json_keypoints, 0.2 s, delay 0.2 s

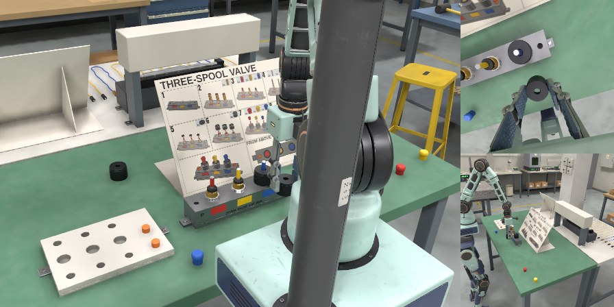R 338 -162 100, 0 0 -100, -8 -100 0, 44. Base. Camera -368 431 695, 73 -46 -50, -52 -86 2
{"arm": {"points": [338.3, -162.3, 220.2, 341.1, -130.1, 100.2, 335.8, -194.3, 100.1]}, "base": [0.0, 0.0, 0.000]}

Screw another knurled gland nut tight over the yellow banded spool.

{"arm": {"points": [361.0, -139.7, 241.3, 343.7, -119.1, 121.2, 380.2, -159.9, 121.4]}, "base": [0.0, -0.2, 0.000]}
